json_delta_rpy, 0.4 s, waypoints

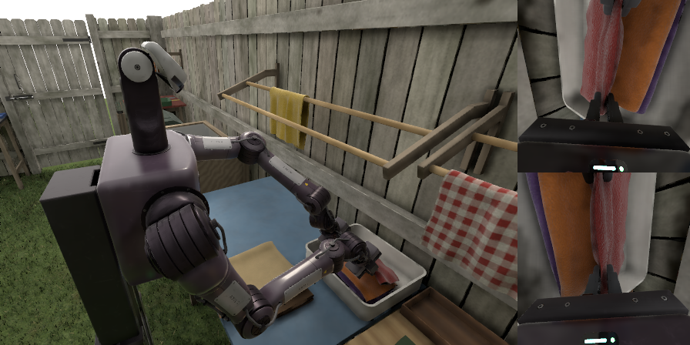R 681 -120 90, 62 6 -78, 78 7 62, 10. L 668 14 99, 61 5 -79, -79 -7 -61, 10. Base. Camera 52 -606 811, 35 83 -44, 92 -40 -1

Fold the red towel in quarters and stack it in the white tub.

{"right": {"position": {"x": -10.6, "y": -2.2, "z": -20.3}, "rotation": {"roll": -0.3, "pitch": 3.5, "yaw": -0.5}, "grip": 0.07}, "left": {"position": {"x": -10.5, "y": 0.5, "z": -19.9}, "rotation": {"roll": 0.0, "pitch": 3.1, "yaw": 0.3}, "grip": 0.07}}
